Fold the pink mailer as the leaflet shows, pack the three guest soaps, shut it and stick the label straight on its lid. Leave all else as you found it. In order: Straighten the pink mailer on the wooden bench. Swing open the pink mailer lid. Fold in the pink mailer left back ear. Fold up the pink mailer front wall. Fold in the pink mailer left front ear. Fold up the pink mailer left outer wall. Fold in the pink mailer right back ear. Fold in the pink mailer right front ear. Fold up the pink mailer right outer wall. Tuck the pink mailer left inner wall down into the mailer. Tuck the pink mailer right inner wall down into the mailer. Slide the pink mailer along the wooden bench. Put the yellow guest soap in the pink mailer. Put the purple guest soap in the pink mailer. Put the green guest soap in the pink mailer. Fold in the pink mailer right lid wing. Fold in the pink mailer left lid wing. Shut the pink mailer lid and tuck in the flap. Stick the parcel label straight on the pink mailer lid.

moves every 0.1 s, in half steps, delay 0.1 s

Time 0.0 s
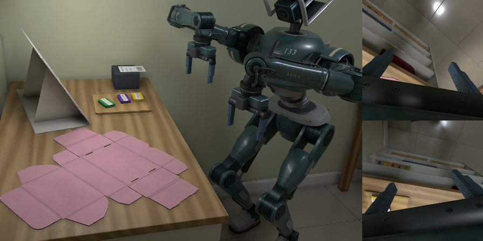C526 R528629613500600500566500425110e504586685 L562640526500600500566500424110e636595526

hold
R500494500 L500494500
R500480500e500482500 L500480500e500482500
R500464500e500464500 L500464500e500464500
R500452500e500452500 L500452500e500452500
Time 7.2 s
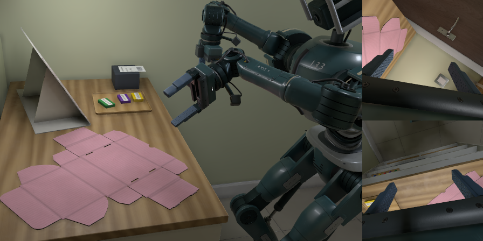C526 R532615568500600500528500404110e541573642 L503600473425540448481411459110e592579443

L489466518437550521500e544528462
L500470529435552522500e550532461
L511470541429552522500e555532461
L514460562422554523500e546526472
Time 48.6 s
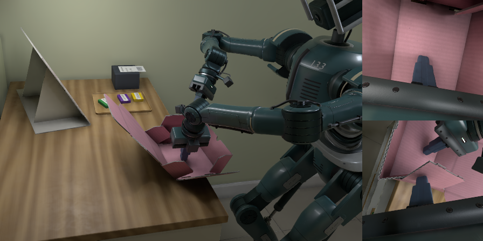C526 R521639544470580448460440430000e540603648 L517665522489592537596500527000e578595454

R497504499
hold
hold
R496502529499502498500
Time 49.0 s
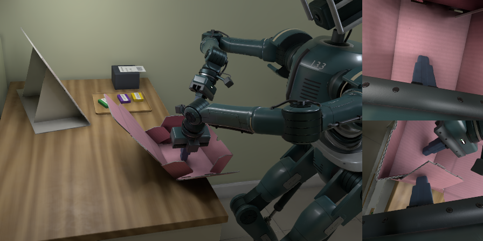C526 R521639544469580448461440430000e540603648 L517665522489592537596500527000e578595454

R494500558499506498500
R497502574498516492500
R505500566498526481500
R513498547496536469500
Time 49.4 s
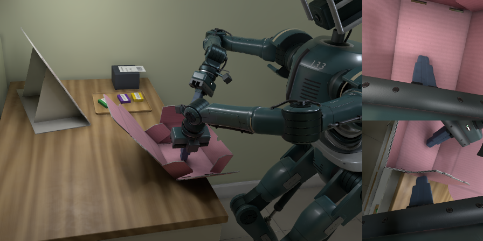C526 R520639554468580449456440433000e545602656 L517665522489592537596500527000e578595454

R523498525497544460500
R526498512495548456500
R525498510497548455540
R517498508497546455540
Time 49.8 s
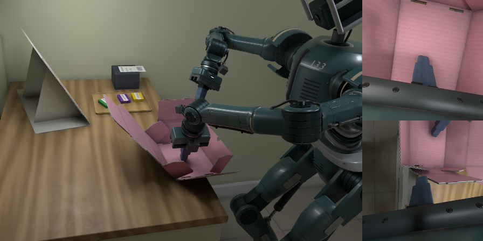C526 R525638561476586455425454453000e547601660 L517665522489592537596500527000e578595454

R508498503500540458540
R489502496503524468540
R471504489506508480540
R462504485509498487540
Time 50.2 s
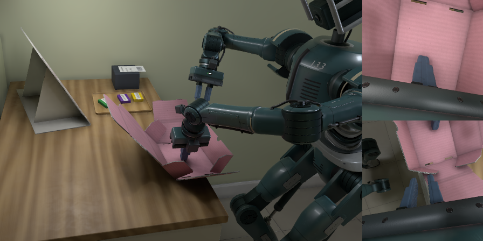C526 R528637562488590459406476476021e545601657 L517665522489592537596500527000e578595454

R464504484510496489540
R465504486508496489540
R463506486508496489540
R463506486508496489540
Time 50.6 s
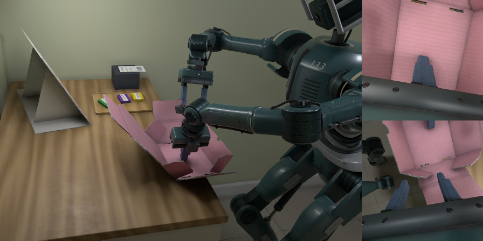C526 R520638558498594465404489474061e540601650 L517665522489592537596500527000e578595454

R462504485507498488538
R465504486507498488500
R465506486508498489500
R465506486508496489500e483490455
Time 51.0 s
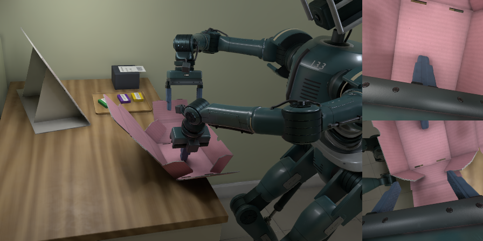C526 R513638556507595471404499472097e536600641 L517665522489592537596500527000e578595454

R462504485508496489500e484490452
R463504486508498489500
R465506487508498489500
R476504491
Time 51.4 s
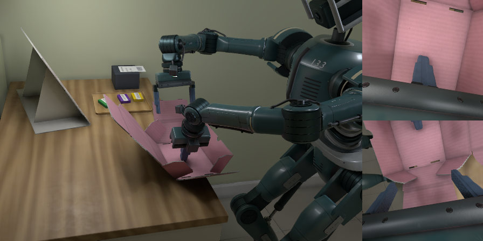C526 R507639553516596477405508469108e533599631 L517665522489592537596500527000e578595454

hold
hold
hold
R497522499
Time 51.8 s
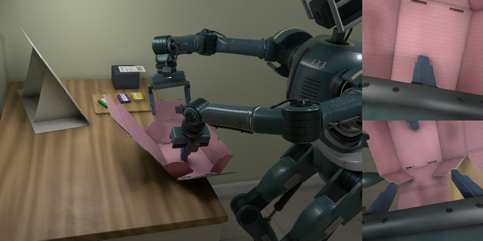C526 R504639552518596479406511469108e532598628 L517665522489592537596500527000e578595454

R499538498501498497500
R505536502
R510522502
R514518507497500508500
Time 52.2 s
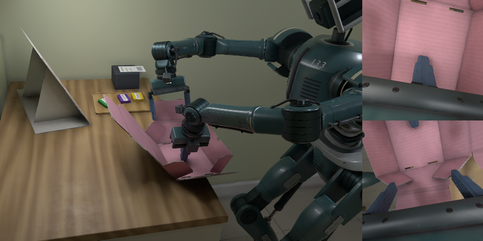C526 R505644552519596479406512468108e532601628 L517665522489592537596500527000e578595454

R518522505495500513500
R516522497495498513500
R511518486495498509487
R510516478497498504500
